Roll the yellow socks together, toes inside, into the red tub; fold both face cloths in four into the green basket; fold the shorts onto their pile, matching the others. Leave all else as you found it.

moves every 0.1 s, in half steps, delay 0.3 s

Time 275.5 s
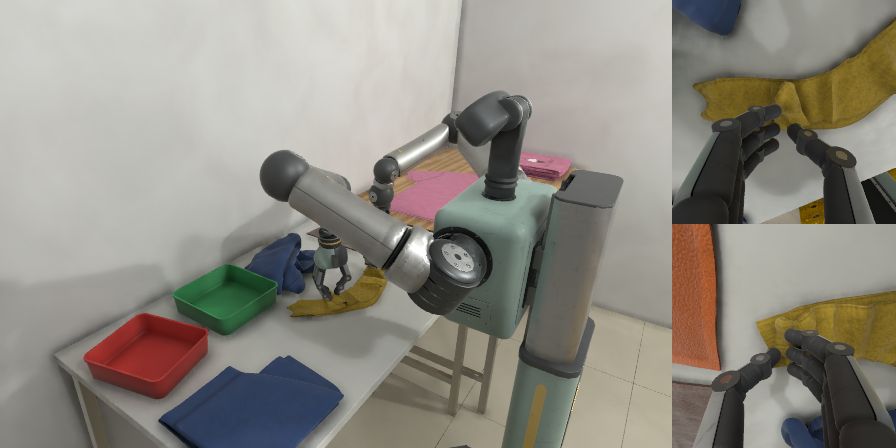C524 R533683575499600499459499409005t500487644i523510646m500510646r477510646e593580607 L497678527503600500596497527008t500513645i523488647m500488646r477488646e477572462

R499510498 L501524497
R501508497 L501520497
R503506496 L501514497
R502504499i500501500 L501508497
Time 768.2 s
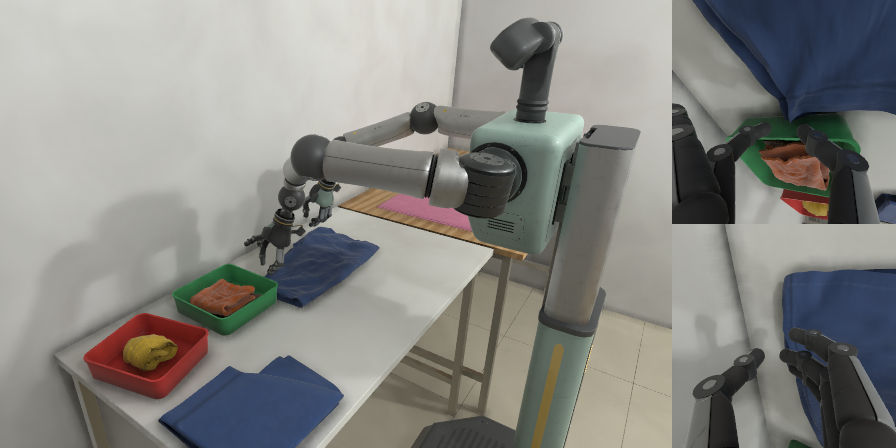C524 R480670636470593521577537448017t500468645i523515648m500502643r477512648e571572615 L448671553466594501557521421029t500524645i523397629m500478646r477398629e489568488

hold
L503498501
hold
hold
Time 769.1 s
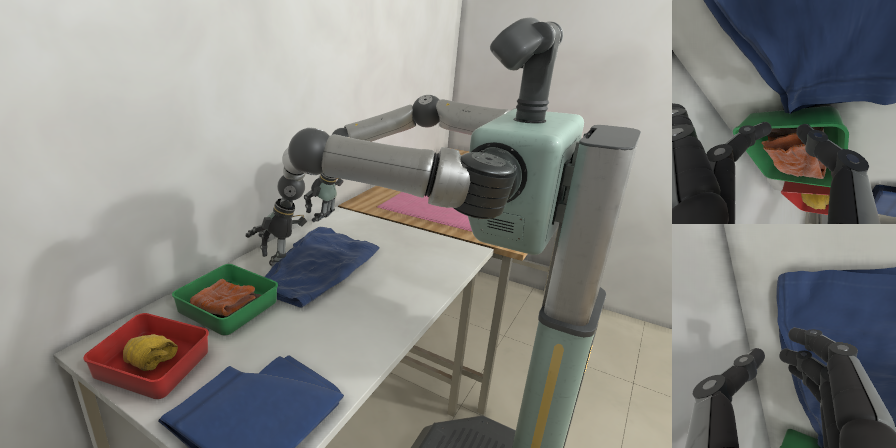C524 R482666633472594519578534447017t500468645i523515648m500502643r477512648e572569615 L449665553468595502557521420029t500524645i523397629m500478646r477398629e488566486

L511496495498514496500e501490497
L517496489497528495500
L518494486497534495500
L520496486496534493500
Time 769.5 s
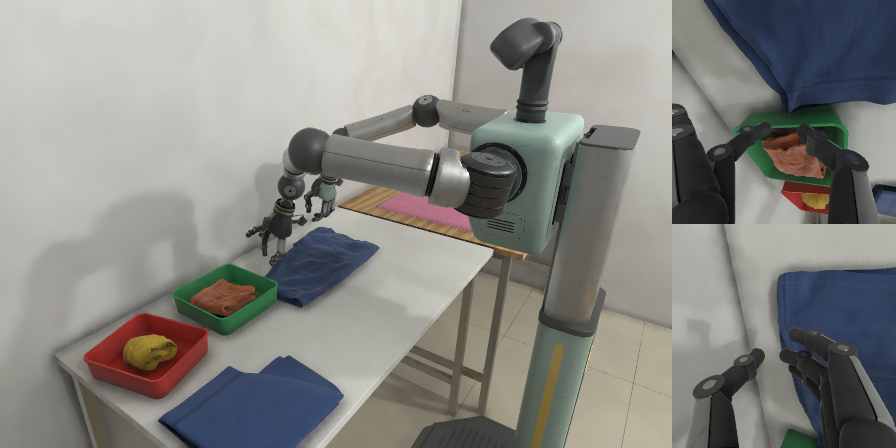C524 R482666633472594519578534447017t500468645i523515648m500502643r477512648e572569615 L449665553468595502556520420029t500524645i523397629m500478646r477398629e488566486

L519494488496532493500
L519494488496532493500
L521494487495534491500
L521496487495534491500
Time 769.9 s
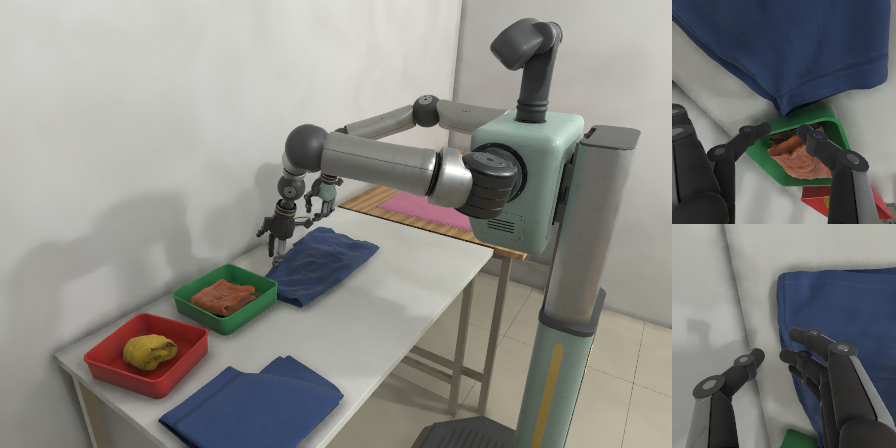C524 R482665633472594519578534447017t500468645i523515648m500502643r477512648e572569615 L453665550474596507535516408029t500524645i523397629m500478646r477398629e487563480

L519494488496532493500
L519494488498532492500e500492491
L519496488498532492500e501490493
L519496488496532493500
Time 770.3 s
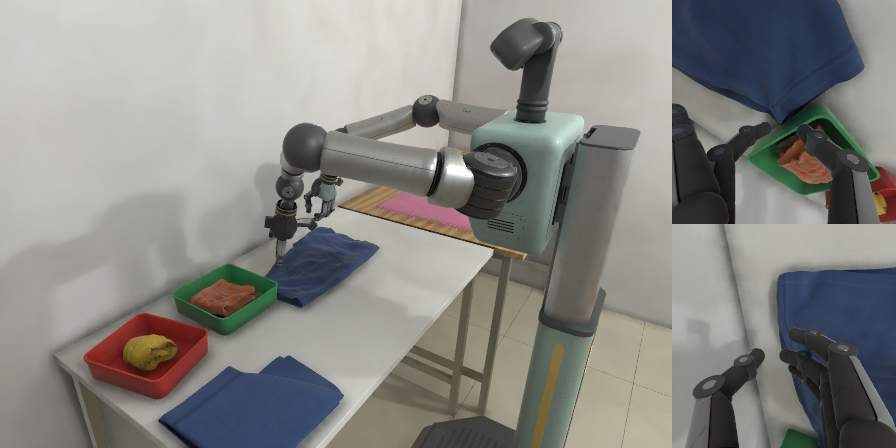C524 R482666633472594519578534447017t500468645i523515648m500502643r477512648e572569615 L458664548483598510508511401029t500524645i523397629m500478646r477398629e487561475

L520494490496534493500
L520494490496534493500
L521498487494534496500
L521500487494534501500
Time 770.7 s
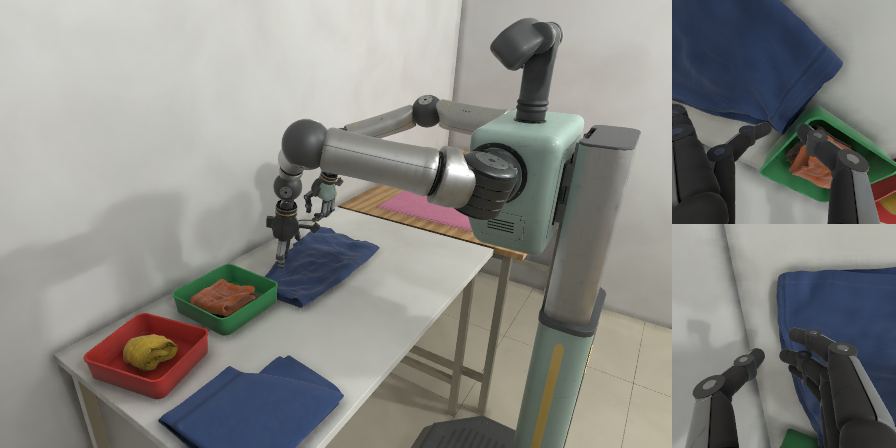C524 R482666633472594519578534447017t500468645i523515648m500502643r477512648e572569615 L461663545490599511486510401029t500524645i523397629m500478646r477398629e487559473

L521500489492534502500
L521500487492534502500e499506507
L521502487492536502500
L521504487492536502500
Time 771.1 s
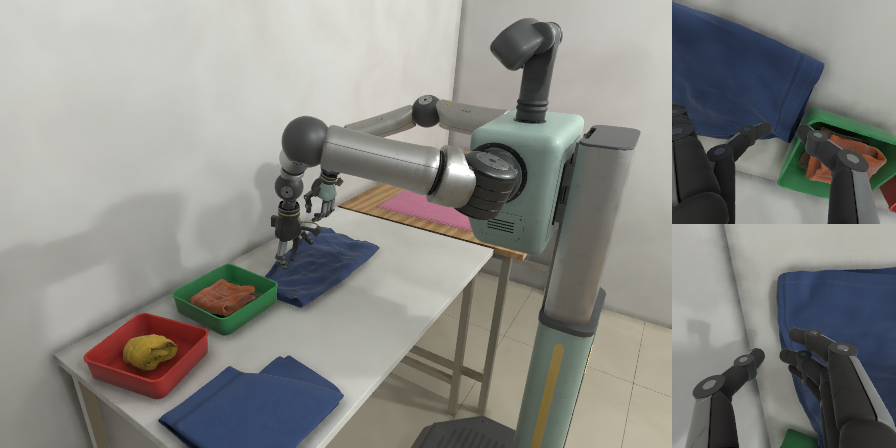C524 R481666633472594519578534447017t500468645i523515648m500502643r477512648e572569615 L466663543495600508458505409029t500524645i523397629m500478646r477398629e487557472

L523502488493536504500
L523500488493534504500
L522500486492534502500
L521502487492536502500
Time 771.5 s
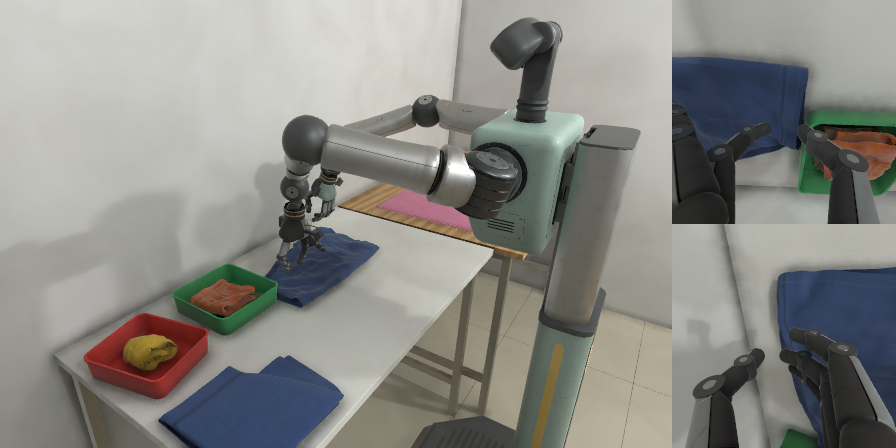C524 R481666633472594519578534447017t500468645i523515648m500502643r477512648e572569615 L469664540495600504437500422029t500524645i523397629m500478646r477398629e487557472

L521502487494536501500
L521500489494536501500e498510501
L521502487492534502500
L521502487493534504500
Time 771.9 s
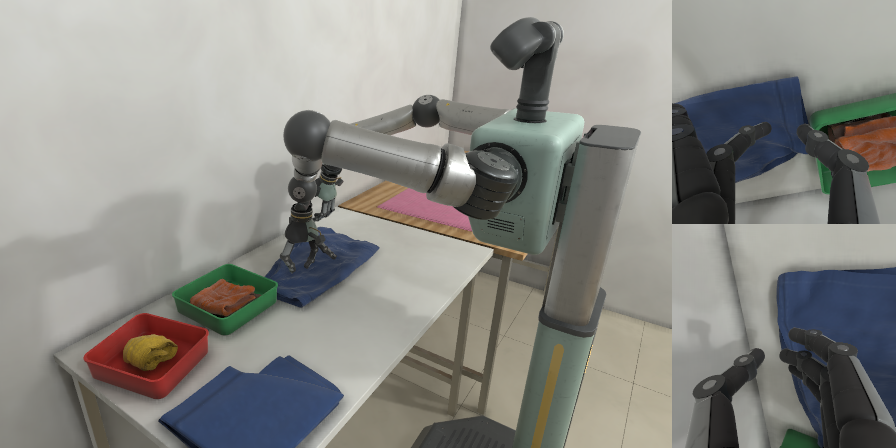C524 R482666633472594519578534447017t500468645i523515648m500502643r477512648e572569615 L474665537494600500417495445029t500524645i523397629m500478646r477398629e488554473

L518502491496536506500
L514504493499534507500
L510504493501534506500
L510504493501536506500e497506490
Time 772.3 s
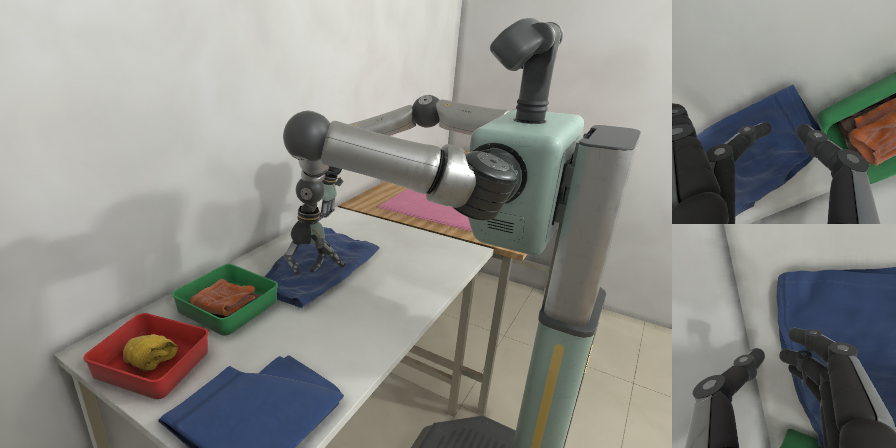C524 R481666633472594519578534447017t500468645i523515648m500502643r477512648e572569615 L478665535491600497406491467029t500524645i523397629m500478646r477398629e488555473

L512506492501536506500e494518483
L510506493501534506500e492524479
L511506495501536506500e493526481
L512504494501536506500e495516482
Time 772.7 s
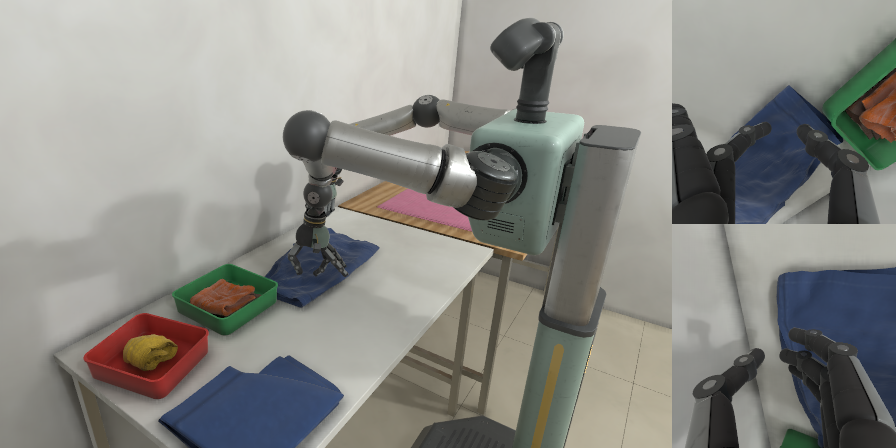C524 R482665633472594519578534447017t500468645i523515648m500502643r477512648e572569615 L480667534486599501401486493029t500524645i523397629m500478646r477398629e488555471

L512504492502536508500
L510504493502536508500
L511506495499534507500
L511506495499534507500e496514484
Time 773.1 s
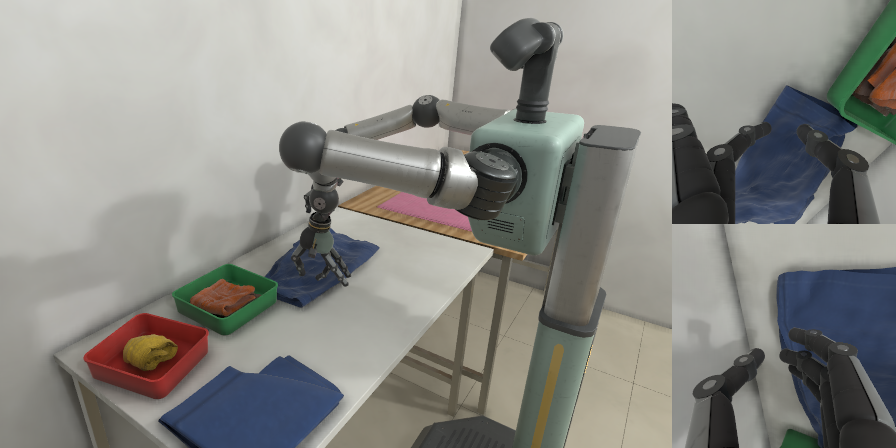C524 R481666633472594519578534447017t500468645i523515648m500502643r477512648e572569615 L482668533482598506404482520029t500524645i523397629m500478646r477398629e486559466

L511504495501536506500e495524473
L510504493501534506500
L506502495502520504500
L504498498501506502500
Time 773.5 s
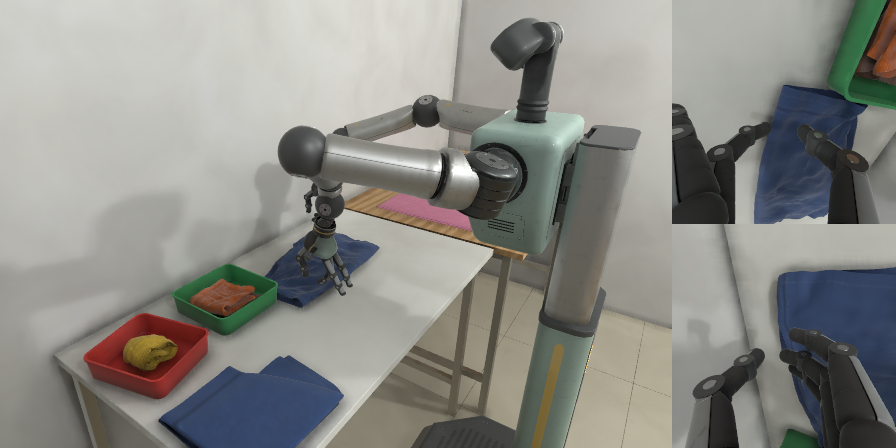C524 R482665633472594519578534447017t500468645i523515648m500502643r477512648e572569615 L483670531479597511414476544029t500524645i523397629m500478646r477398629e486560462

hold
hold
hold
hold
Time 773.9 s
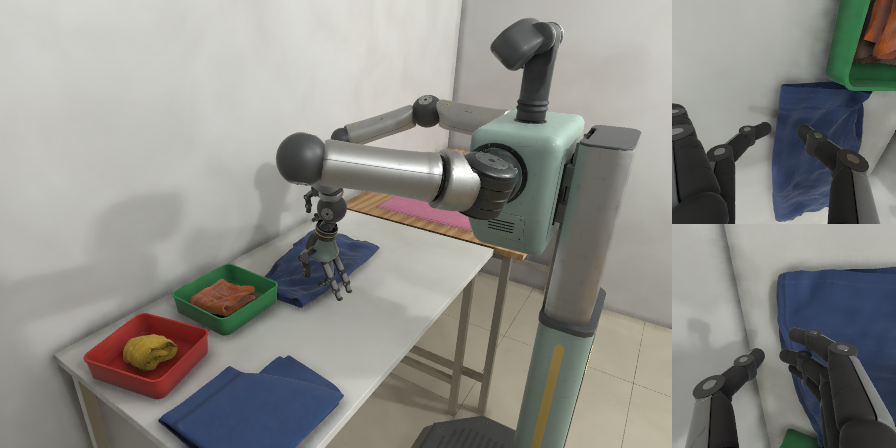C524 R481665633472594519578534447017t500468645i523515648m500502643r477512648e572569615 L484670531479597514421474555029t500524645i523397629m500478646r477398629e486562458

R504498500 L503498501
R509498504500502500500 L504498504 B500501502
R512498510 L506500508500502500500 B500501503
R514498511500502500500 L506500512 B500502505
R518498513500502500500 L508498516500502500500 B501502507
R523498520500504500500 L510498520500504500500 B501503508
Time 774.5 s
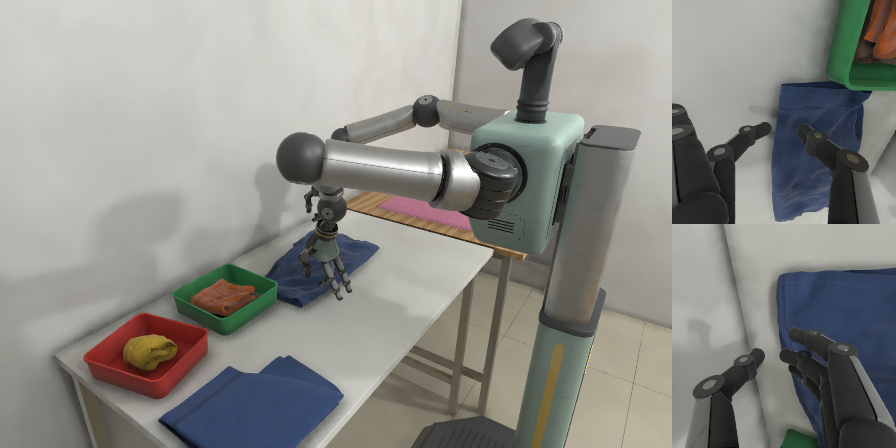C524 R482666634472594519578534447017t500468645i523515648m500502643r477512648e572569615 L484670531479597514420474555029t500524645i523397629m500478646r477398629e486562458

R526498525500504500500 L512498523500504500500 B501504510
R530498528500504500500 L514498527500504500500 B500504512
R532496528501506502500 L514498529500506500500 B500504513
R537498533500506500500 L516498532500506500500 B501505514
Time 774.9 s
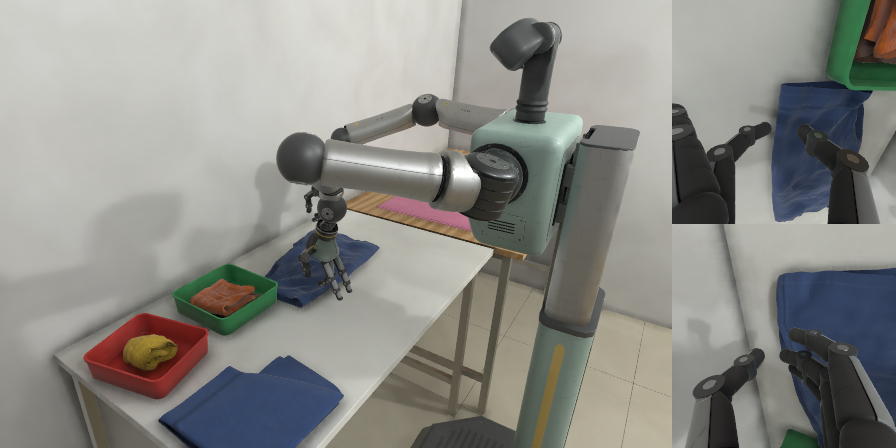C524 R482666634472594519577534447017t500468645i523515648m500502643r477512648e572569617 L484670531479597514420474555029t500524645i523397629m500478646r477398629e486562459

R540498536500506500500 L516498537501506502500 B501505515
R542500539500506500500 L515498539501508502500 B501506517
R546498542500508500500 L518498540500508500500 B501506518
R549496544500508500500 L522498543500508500500 B501507520
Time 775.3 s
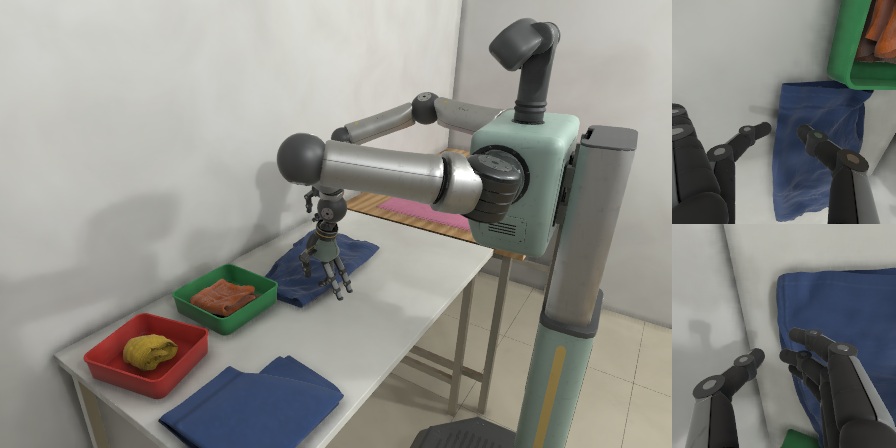C524 R482665634472594520577534447017t500468645i523515648m500502643r477512648e572567620 L484670531479597514420474555029t500524645i523397629m500478646r477398629e486563459

R550498546500508500500 L523500545500508500500e504500547 B501507520
R552498550500508500500 L523498549500508500500e505498549 B501507521
R555498551500508500500 L521498550500508500500e506502551 B502507522
R558500552500510500500 L524498553500510500500e507506553 B502507523
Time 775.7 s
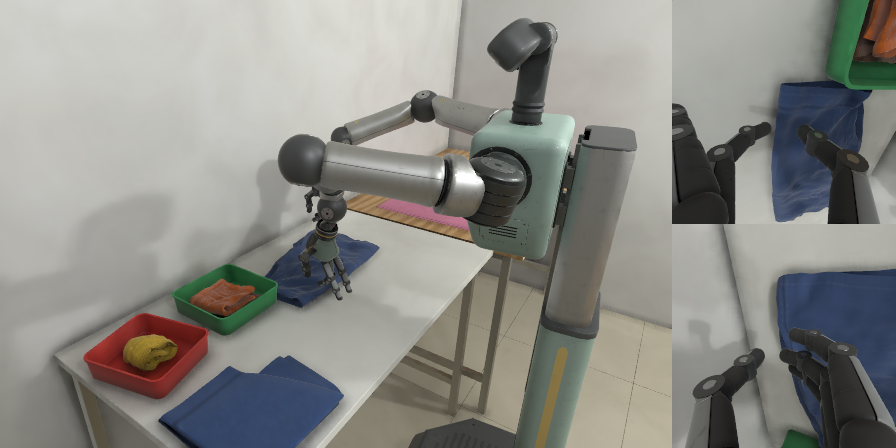C524 R482666634471594519577535447017t500468645i523515648m500502643r477512648e571567622 L484670531478597514421474555029t500524645i523397629m500478646r477398629e487563458

R556500552500510500500 L524498551500510500500e507504548 B501508523
R556496552500510500500 L524498551502508499500e508504552 B501508523
R560494552500510500500 L524498553503510501500e508508552 B501508524
R561496554502510499500 L525498554501510502500e509510554 B501508524
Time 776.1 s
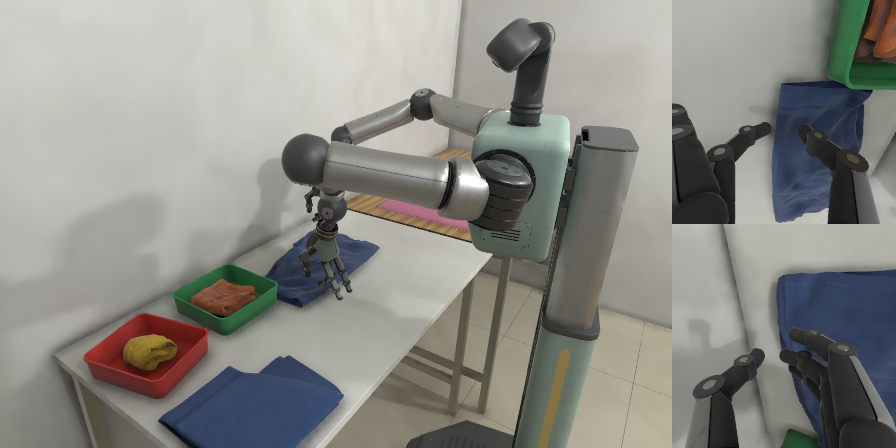C524 R482666634471594519577535447017t500468645i523515648m500502643r477512648e571566625 L484670532479597514421475555029t500524645i523397629m500478646r477398629e489563458

R559500555501510497500 L525498554500510500500e510506551 B501508524
R559498555500510500500 L524498553500510500500 B502508524
R558498553500508500500e546496524 L523498554500510500500 B502508525
R558498552500508500500 L524500553500510500500 B501508524
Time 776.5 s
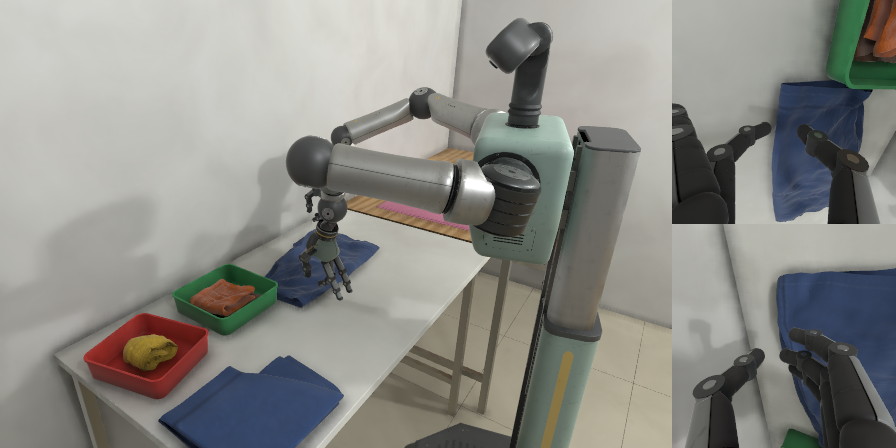C524 R482666634471594520577535447017t500468645i523515648m500502643r477512648e570565626 L485670531478597514421474555029t500524645i523397629m500478646r477398629e491564457

R555496551500510500500 L524498551502508499500 B501508523
R557498550500510500500 L524498548502508499500 B501508522
R555496551500508500500 L523498549501510502500 B501508522
R551498548500508500500 L522498547501508502500 B501507521
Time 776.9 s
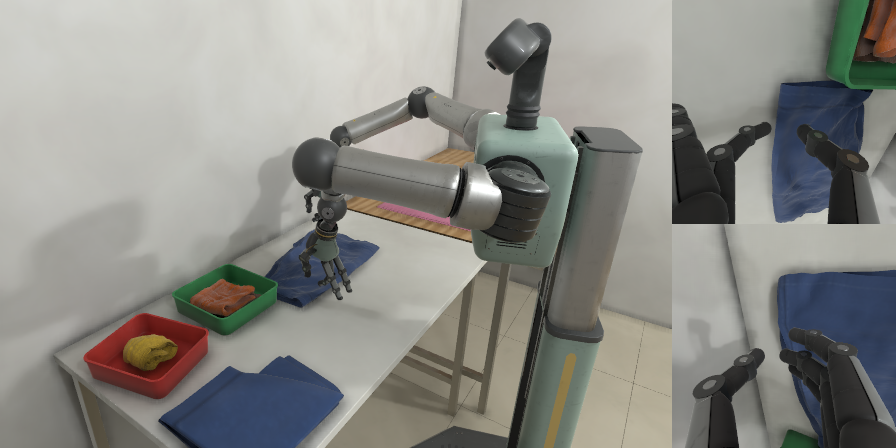C524 R482666634471594519577535447017t500468645i523515648m500502643r477512648e570565626 L484671531479597514421475555029t500524645i523397629m500478646r477398629e494565456

R549498544502508499500 L520498544500508500500 B502507520
R547498544502508499500 L519500542500508500500 B501506519
R545498540500508500500 L518500540500508500500 B501506518
R543496536500508500500 L519498537500506500500 B501506518
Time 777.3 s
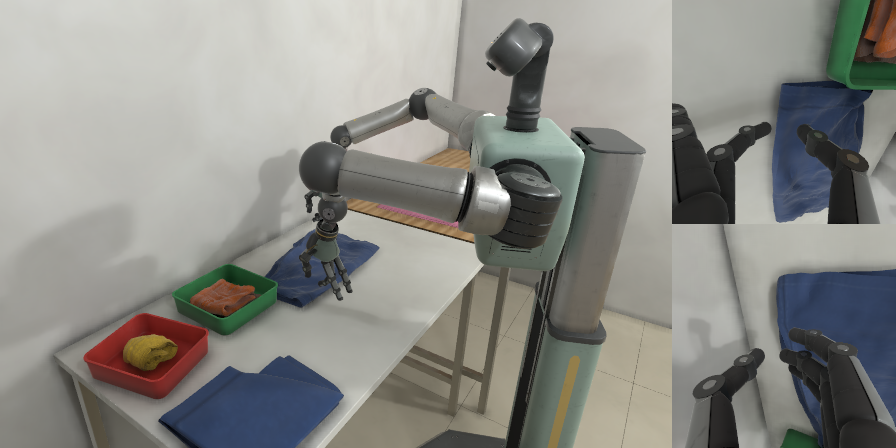C524 R482666634471594519577535447017t500468645i523515648m500502643r477512648e570566625 L484670531478597514420474555029t500524645i523397629m500478646r477398629e497566455

R540496536500506500500 L517496534500506500500 B501506516
R537498533500506500500e524498508 L514498531503506501500 B501505515
R532498528500506500500e522502507 L514498527503506501500 B501504513
R528498524500504500500e519504506 L514498527500504500500 B501504512
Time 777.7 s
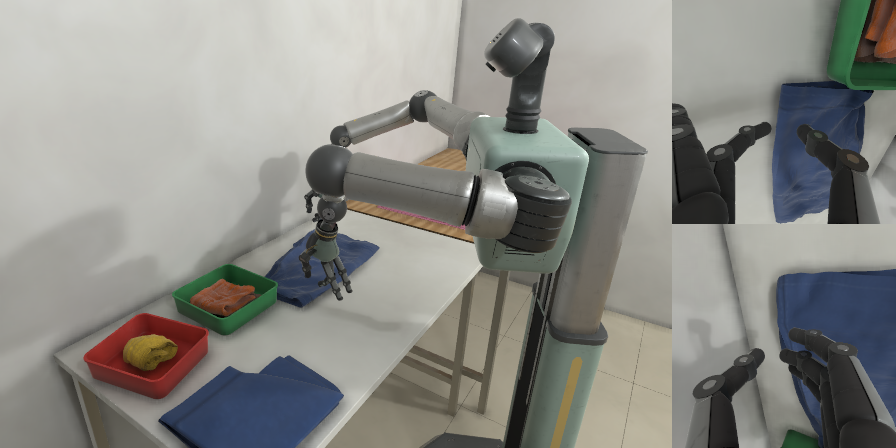C524 R482666634471594519577535447017t500468645i523515648m500502643r477512648e571567625 L484670531479597514420475555029t500524645i523397629m500478646r477398629e500567455

R527498522500504500500e519506506 L512498523500504500500 B500503510
R522496518500504500500 L511498517500504500500 B500503509
R519498515 L509498513 B500502507
R513496509502502499500 L507498510500502500500 B501502505
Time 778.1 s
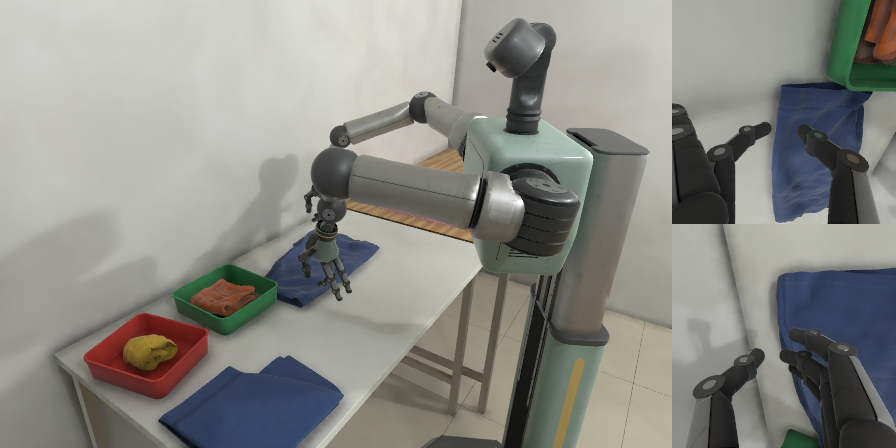C524 R482666634472594519578534447017t500468645i523515648m500502643r477512648e571568623 L484670531479597514420474555029t500524645i523397629m500478646r477398629e502568454

R510496506 L503498505 B501501504
L504498503
R503498501
hold
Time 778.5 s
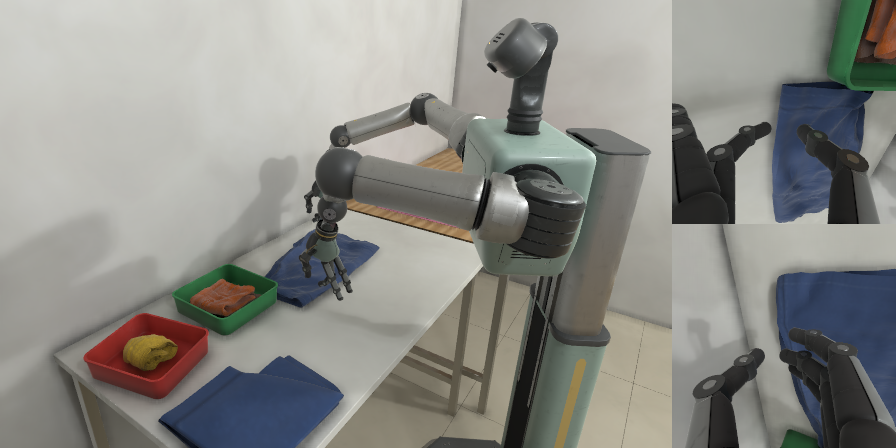C524 R482666634472594519578534447017t500468645i523515648m500502643r477512648e571569622 L484670531479597514420475555029t500524645i523397629m500478646r477398629e504568454

hold
R503496496
hold
L501500497
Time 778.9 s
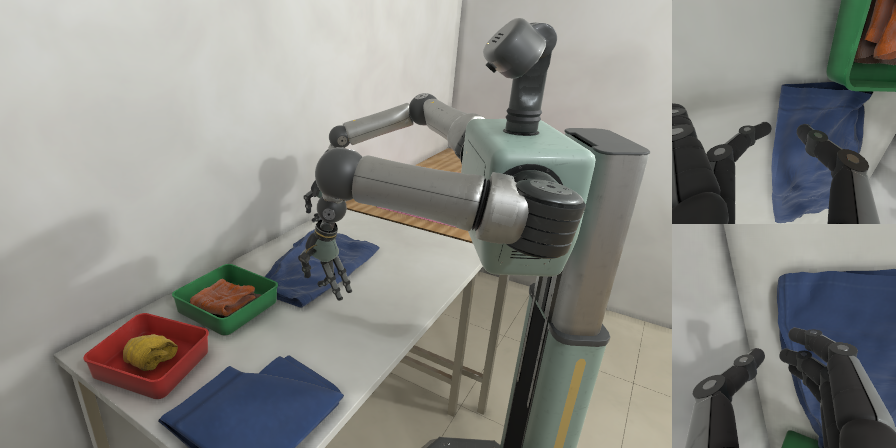C524 R482666634472594519578534447017t500468645i523515648m500502643r477512648e571569623 L484670531479597514420475555029t500524645i523397629m500478646r477398629e504568454

hold
hold
hold
Li500505504r500510508
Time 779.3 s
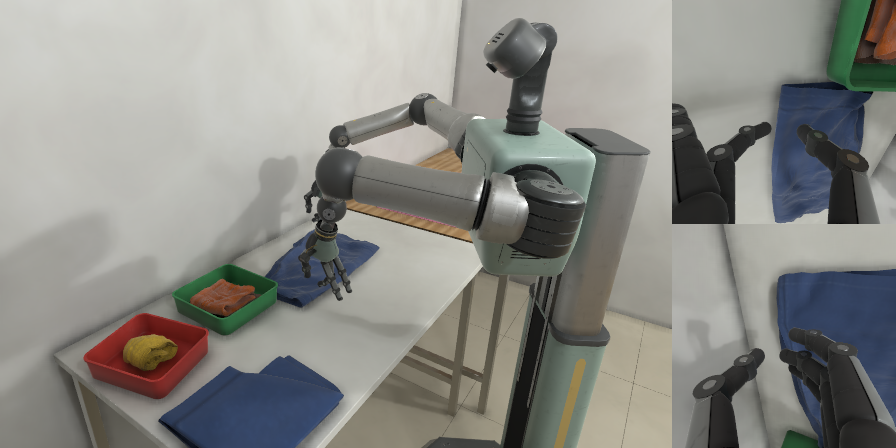C524 R482666634472594519578534447017t500468645i523515648m500502643r477512648e571569623 L484671531479597514420475555029t500524645i523397629m500478646r477398629e504568454

Li500512509r500513510
Li500512509r500513510
Li500514509r500514509
Li500514508r500514508
Li500514508r500515507
Li500515507r500515507
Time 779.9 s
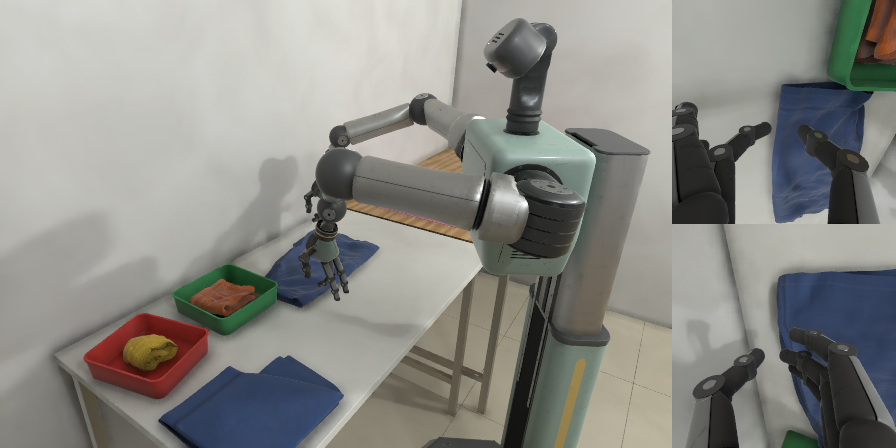C524 R482666634472594519578534447017t500468645i523515648m500502643r477512648e571569623 L484671531479597514420475555029t500524645i523408637m500478646r477410639e504568454

Li500515506r500515506
Li500515506r500515505
Li500515505r500516504
Li500516504r500516504
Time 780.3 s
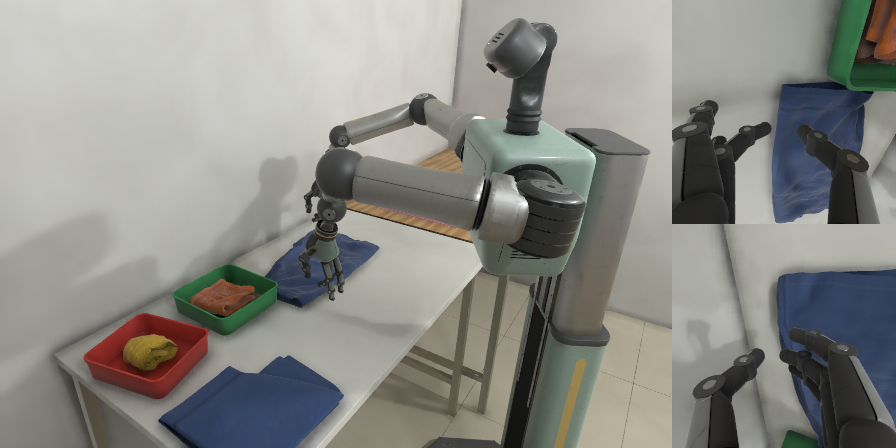C524 R482666634472594519578534447017t500468645i523515648m500502643r477512648e571569623 L484671531479597514420475555029t500524645i523422646m500478646r477425646e504568454

Li500516503r500516503
Li500514502r500515502
Li500512501
L501498497i500509500r500507500
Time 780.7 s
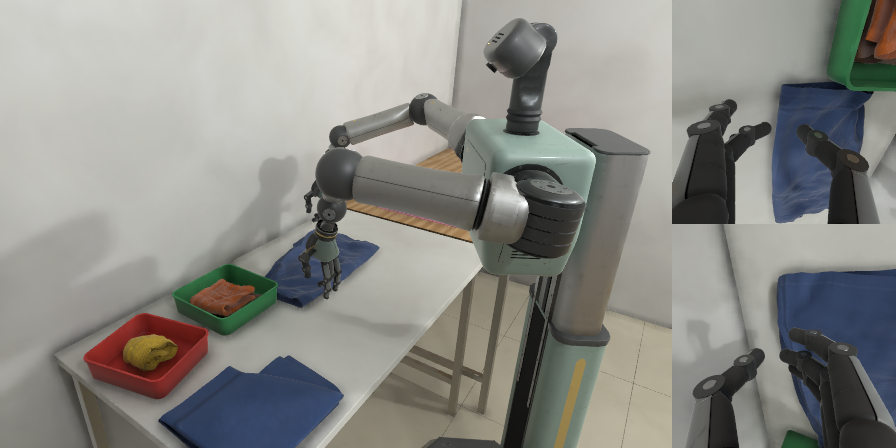C524 R482666634472594519578534447017t500468645i523515648m500502643r477512648e571569623 L484671531479597514420475555029t500524645i523443652m500478646r477445653e504568454

L500498496i500507500r500505499
Li500506499r500504499
Li500506499r500504499
Li500505499r500505499
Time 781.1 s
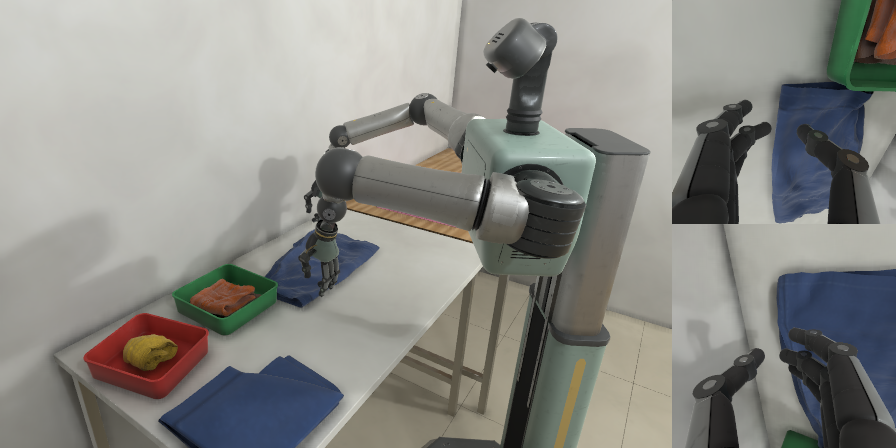C524 R482666634472594519578534447017t500468645i523515648m500502643r477512648e571569623 L484670531479597514420475555029t500524645i523456654m500478646r477457654e504568454

Li500505499r500505499
R495498482497500499500t500507500i500569495m500521504r500566497 L501500497i500505499r500505499
R481498454493500495500t500504500i500581487m500524504r500589483e461504489 L501504497501500502500i500505498r500505498
R468498433489498492500t500502500m500523503e446506482 L499508498502500504500i500504498r500504498
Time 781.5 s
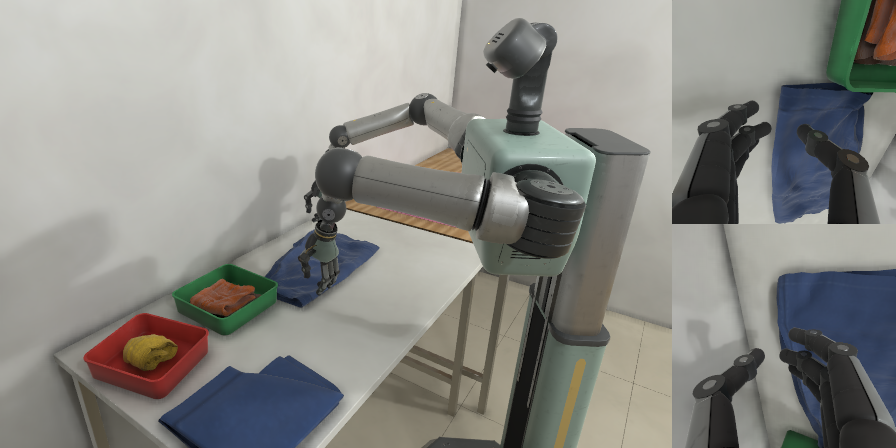C524 R482666634472594519578534447017t500468645i523515648m500502643r477512648e571569623 L484671531479597514420475555029t500524645i523463653m500478646r477462653e504568453

R466500428488498490500i500534483e440506479 L496510497504500503500i500504498r500504498
R467500430489500492500i500513491r500514489e438502475 L498508496504500503500i500505498r500504498
R467500427489500492500i500510492r500505495e435494470 L499506498i500505498r500505498
R470500428489500492500r500504497 L499508498502500504500i500505498r500505498
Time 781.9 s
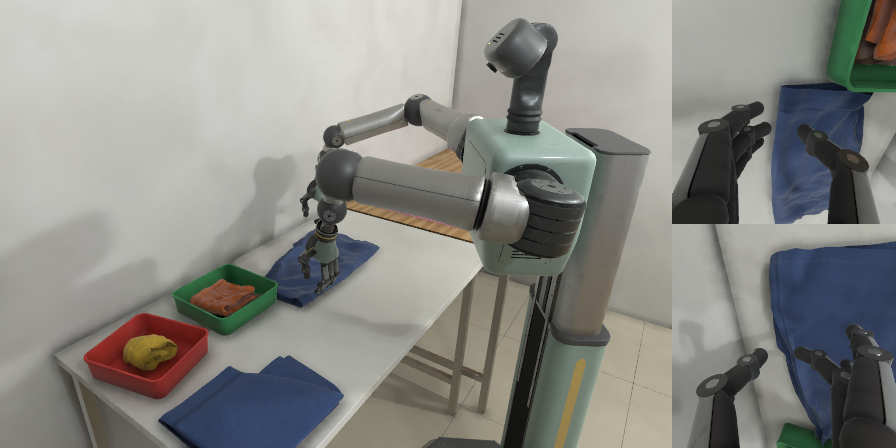C524 R478666625475596515579529446033t500472645i523585642m500523647r477587641e565569621 L484672531477596515421473555029t500524645i523469651m500478646r477469651e504569453

R468498429487498493500r500503498 L497508499i500505498r500505498
R469500430487498493500r500504496 L496508497502500504500i500503498
R467502431489500492500 L497508499504500503500r500502499
R470504432490500494500i500501499r500502498 L499508498504500503500
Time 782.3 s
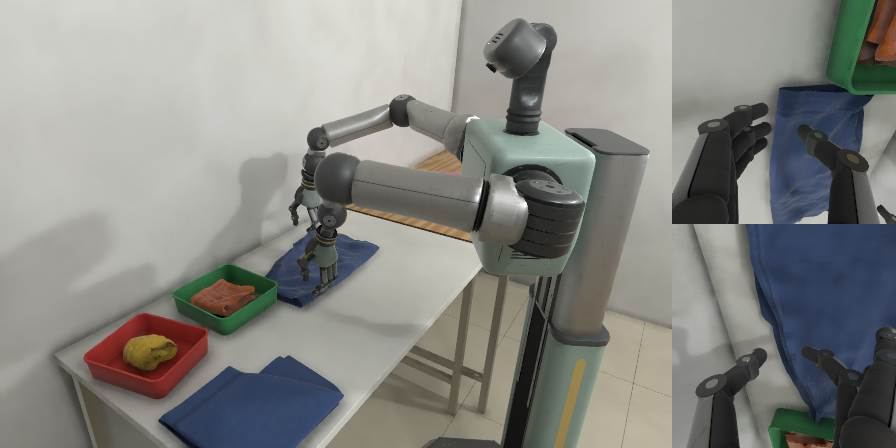C524 R470666610481598507581519444040t500471645i523600631m500528647r477599633e552569615 L483674531476596516421471554029t500524645i523474648m500478646r477474648e503571453

R470502432488500495500r500502498 L499508498502500504500
R473504433488500495500 L499506498502500504500
R473504433488500495500 L497506499504500503500
R473504433490500494500 L496508497
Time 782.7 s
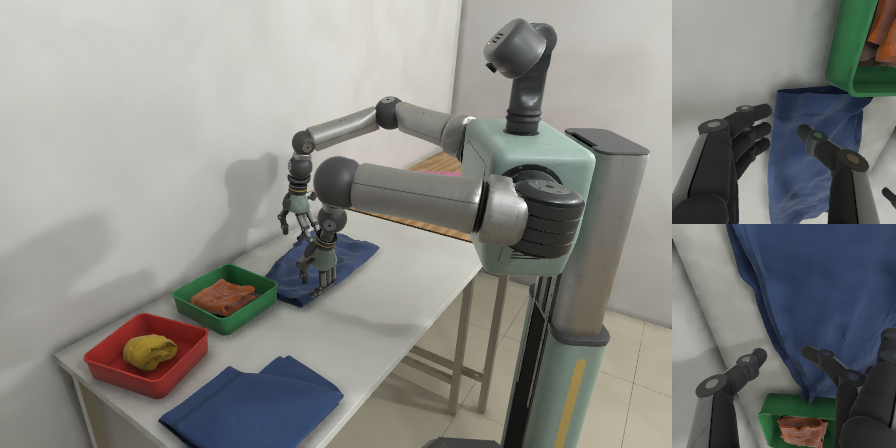C524 R463667595487599498582510443040t500471645i523602629m500528647r477599632e541569608 L482676531474595518422468554029t500524645i523477647m500478646r477477647e503572452

R470504432491498496500e452506450 L497510499
R470504432491498496500r500503498 L497510499
R471504434488500495500 L500510500
R476508440489500496500r500504496 L500510500
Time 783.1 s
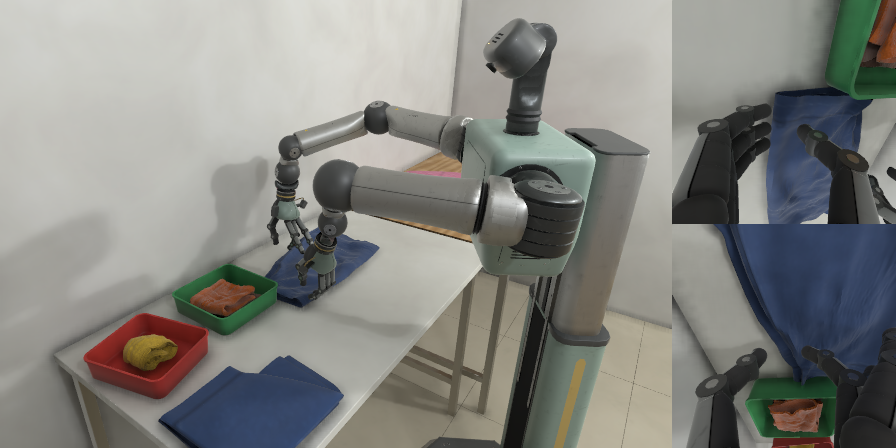C524 R455669578492599489582500443040t500471645i523603629m500528647r477598633e529572597 L481678531472594520422466553029t500524645i523477646m500478646r477477647e503574452

R484512454492500497500 L497510499
R491516464495500498500r500502498 L497510499
R492518466495500498500 L498510501
R492518466 L500510500
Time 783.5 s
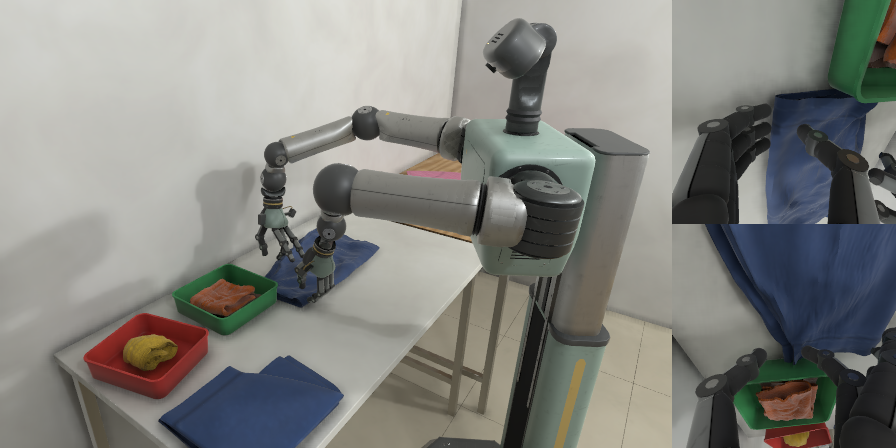C524 R449671565496598481582493444040t500471645i523603629m500528647r477601630e522574588 L480681532472594520422466553029t500524645i523477646m500478646r477477647e503576453

R492518466495500498500 L499510498
R494522474 L499508498
R496528484 L500504500
R500524491 L502502499e501514502
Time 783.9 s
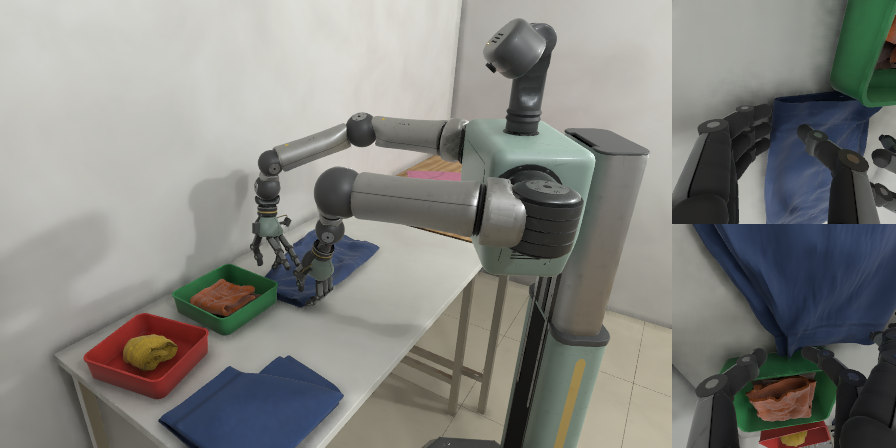C524 R447675558498597478582489444040t500471645i523603629m500528647r477603629e518578582 L479684532472594520422466553029t500524645i523477646m500478646r477477647e503578453

R503512496 Le500514500
hold
hold
hold
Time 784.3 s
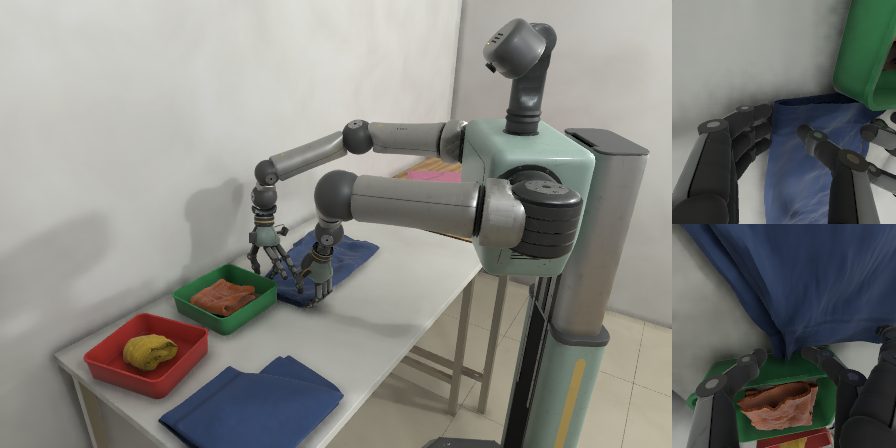C524 R446681555498597476582488444040t500471645i523603629m500528647r477603629e517582580 L479685532472594519422466553029t500524645i523477646m500478646r477477647e503580453

hold
hold
R503496496
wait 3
L502502499496500496500
L500506500493500490500
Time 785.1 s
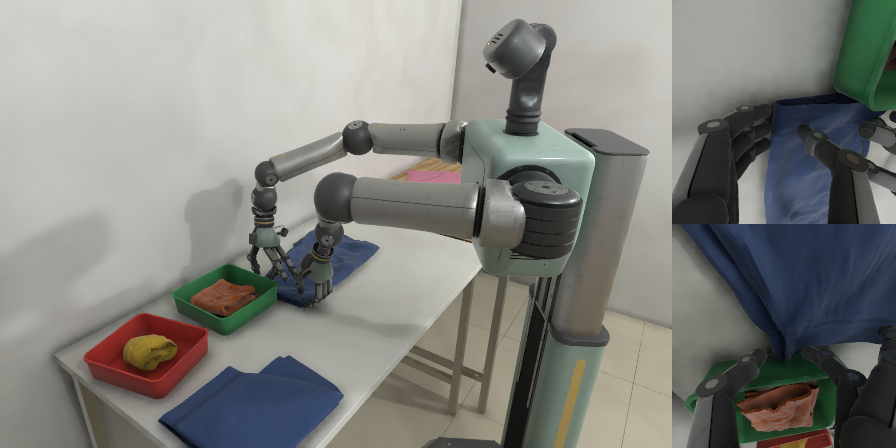C524 R445681555498597476582488444040t500471645i523603629m500528647r477603629e517582580 L479685532472594520422466553029t500524645i523477646m500478646r477477647e503580453

L498508501491500487500
L499506498492500488500e510520524
L502502499495500494500
R503498496
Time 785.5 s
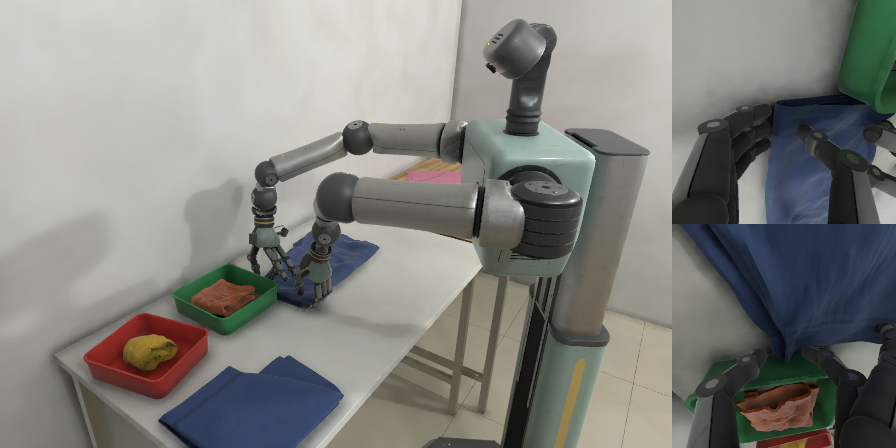C524 R446681555498597476582488444040t500471645i523603629m500528647r477603629e517582580 L478687532478596515420474554029t500524645i523477646m500478646r477477647e505581457

hold
hold
Lt500491500i500508500m500508500r500508500
Lt500485499m500510499
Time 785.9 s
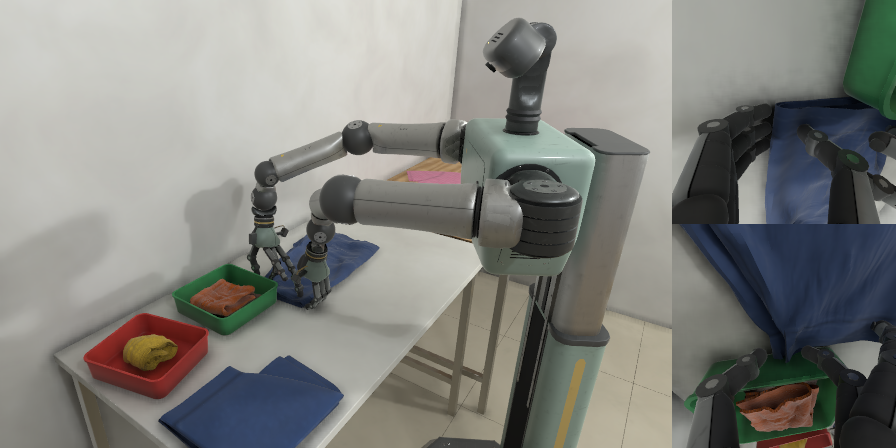C524 R445681555498597476582488444040t500471645i523603629m500528647r477603629e517581579 L478687532481597513420477555029t500524645i523477646m500478646r477477647e505583458

Lt500485499m500510499
Lt500485498m500511498
Lt500490498m500511498
Lm500511497
hold
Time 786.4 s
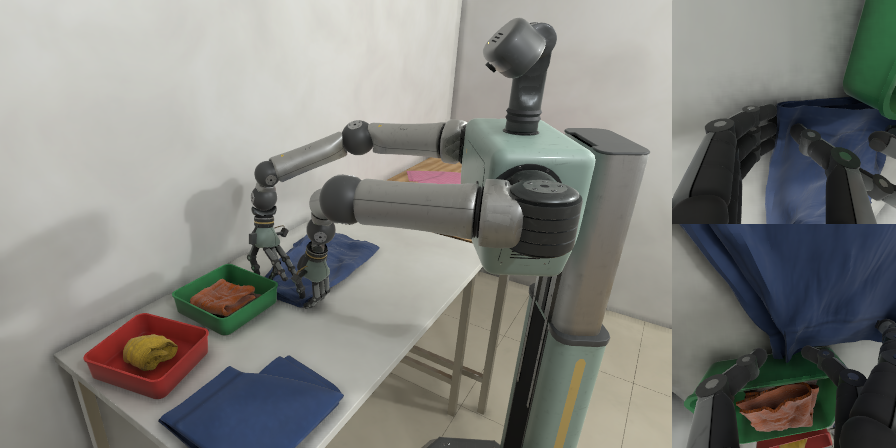C524 R445681555498597476582488444040t500471645i523603629m500528647r477603629e517581580 L478687532481597513420477555009t500513644i523484647m500486646r477484647e505582458

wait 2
R505514497
R507530496
R505528497
R501516497
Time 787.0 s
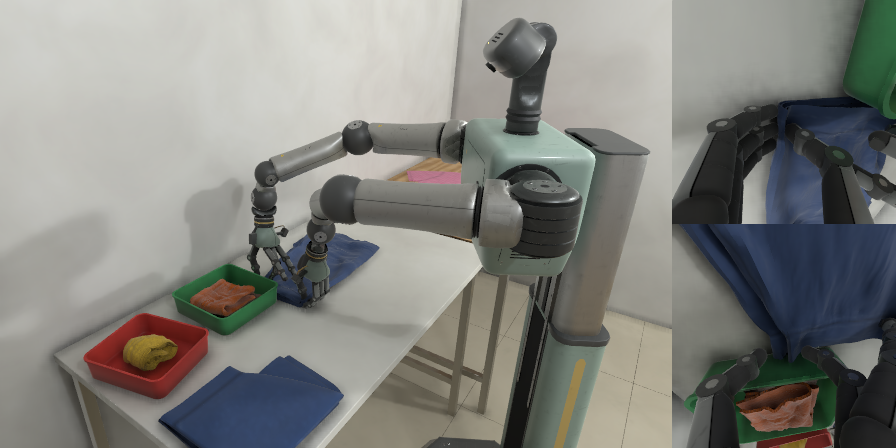C524 R445681555498597476582488444040t500471645i523603629m500528647r477603629e517582579 L478687532481597513420477555005t500510645i523484647m500487647r477485647e505582458

R503510496
R504508498
R504502498
hold
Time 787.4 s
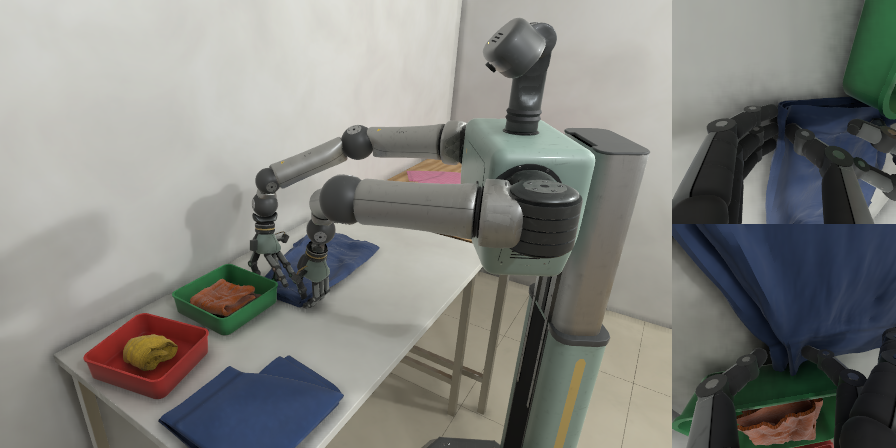C524 R446687555498597476582488444040t500471645i523603629m500528647r477603629e516585578 L478687532481597513420477555005t500510645i523484647m500487647r477485647e505582458

Rt500499500
hold
Rt500502500m500498500
R504500498t500505500m500495500
